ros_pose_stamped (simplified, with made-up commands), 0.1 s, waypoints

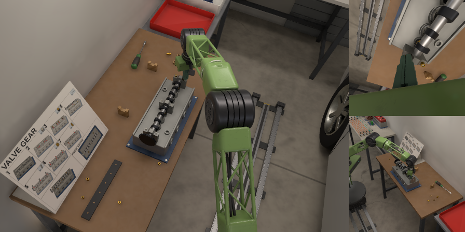R 1027 -247 146, 0 0 -100, 3 100 0, 0. Base. Camera 194 300 1205, 50 -31 -81, -40 -91 11
pose: {position: {x: 1.0270, y: -0.2470, z: 0.1456}, orientation: {x: 0.015, y: 1.000, z: -0.002, w: 0.001}}
gripper: {position: 0.0000}
base: {forward: 0.0000, left: 0.0000, turn_left: 0.000}

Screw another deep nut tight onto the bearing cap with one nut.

pose: {position: {x: 1.0271, y: -0.2470, z: 0.1411}, orientation: {x: 0.016, y: 1.000, z: 0.000, w: 0.002}}
gripper: {position: 0.0001}
base: {forward: 0.0001, left: -0.0002, turn_left: 0.000}
